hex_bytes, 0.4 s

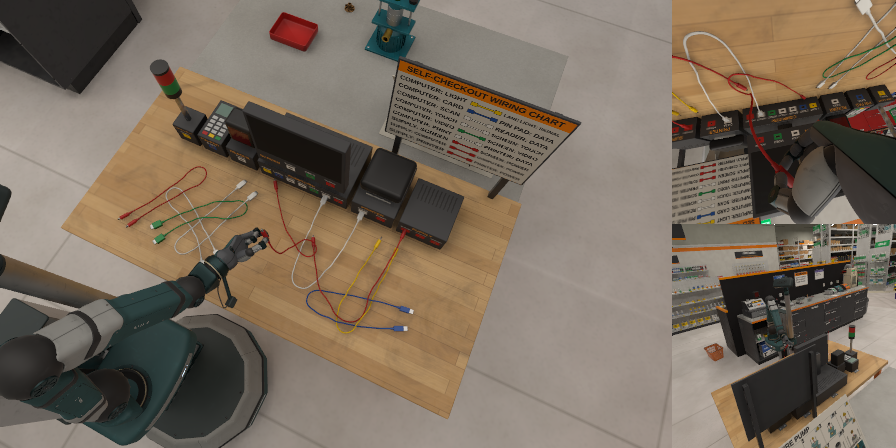R -173 1011 344, 90 -23 36, -15 62 77, 1, tips 17 34 107, 19 54 108, 6 45 62. Base. Camera 2088, 0 94 35, 100 0 0

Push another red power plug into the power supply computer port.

874A5570B5628845D7FFF80081A7F28007E77F3800800800800800800
